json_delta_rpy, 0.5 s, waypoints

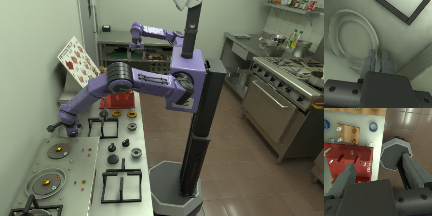R 385 -350 248, 0 0 -100, -87 -50 0, 94. L 598 278 34, 21 -32 -93, -52 76 -38, 15. Base. Camera 122 1042 771, 2 -84 -55, -99 -9 9

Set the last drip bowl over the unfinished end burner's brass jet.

{"right": {"position": {"x": 0.4, "y": -0.2, "z": -0.2}}, "left": {"position": {"x": 3.5, "y": -4.9, "z": -14.3}, "rotation": {"roll": 0.0, "pitch": -0.1, "yaw": 0.0}}}
